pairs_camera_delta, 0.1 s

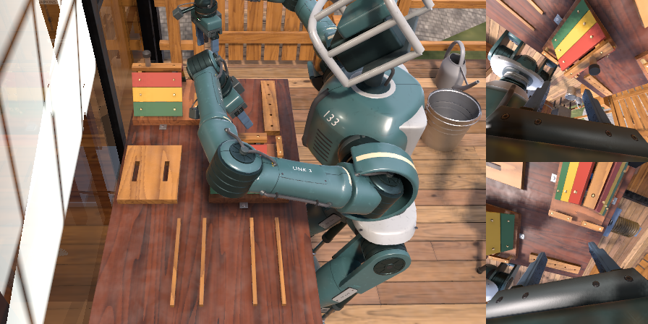R -110 -353 1515, -1 69 72, -53 -62 58, 80. L -7 -119 1241, 38 44 82, -52 -63 58, 63. Base. Camera 1098, 2 -69 -72

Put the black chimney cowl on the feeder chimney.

R: position x=+0 y=+0 z=+0 | L: position x=+30 y=+20 z=-38 rotation rx=-0.1 ry=+0.4 rz=+0.3 grip=+27
